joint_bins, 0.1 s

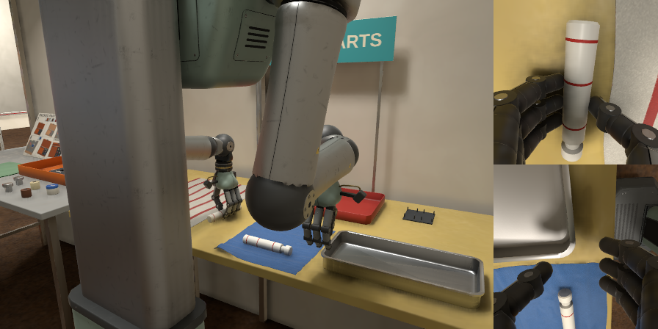R joints -17 -5 -4 115 -41 -100 -138, 337 -137 897, 0 -1 -100, -100 -3 0, 48, tips 0 -33 145, 23 32 147, 0 32 147, -23 32 147. L joints 8 2 10 78 -20 -87 -88, 496 294 821, -1 0 -100, 12 99 -1, 23, tips 0 21 145, 23 -20 147, 0 -19 147, -23 -19 147. Torso joints 935. Base. Camera -428 -439 1281, 80 55 -24, 56 -83 -2

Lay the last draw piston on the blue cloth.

128 128 128 128 128 128 128 98 128 128 128 128 128 128 128 128 128 128 128 128 128 128 128 128 128 128 128 14 128 127 127 128 128 128 128 129 127 128 129 127 128 128 128 128
